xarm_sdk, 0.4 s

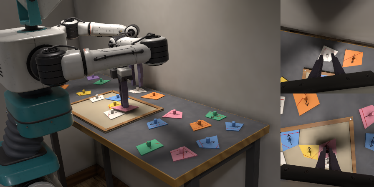R 389 -22 35, 0 0 -100, -21 -98 0, 11. L 573 163 42, 0 0 -100, 41 -91 0, 32. Base. Camera -228 -1142 515, 50 80 -33, 83 -55 -8
right.set_servo_cartesian([389.4, -22.0, 34.8, -179.8, 0.2, -12.3])
right.set_gripper_position(76)
left.set_servo_cartesian([573.0, 163.5, 42.1, -180.0, -0.2, 24.1])
left.set_gripper_position(215)
base.move(0.0, 0.0, 0.0)

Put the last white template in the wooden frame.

right.set_servo_cartesian([390.3, -22.0, 30.1, -179.8, 0.2, -12.3])
right.set_gripper_position(0)
left.set_servo_cartesian([572.8, 162.5, 26.0, -180.0, -0.2, 24.1])
base.move(-0.2, 0.0, 0.0)
